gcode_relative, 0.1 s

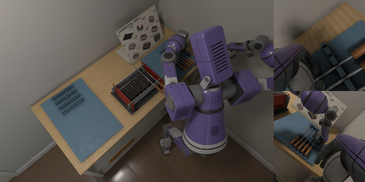R 321 -287 252, 0 0 -100, 82 57 0, 28, tips 15 25 124, 23 69 125, 6 68 125, -10 40 66. L 586 -100 24, -17 29 -94, -46 82 34, 8, tips 18 -30 106, 18 -64 108, 6 -43 74, -10 -40 66. Base. Camera -273 512 1222, 44 -12 -89, -24 -97 1

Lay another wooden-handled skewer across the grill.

T1 G91 G1 X0.0 Y0.0 Z0.0 A0.0 B0.0 C0.0 S28.0
T2 G91 G1 X0.0 Y0.0 Z0.0 A0.0 B0.0 C0.0 S8.9
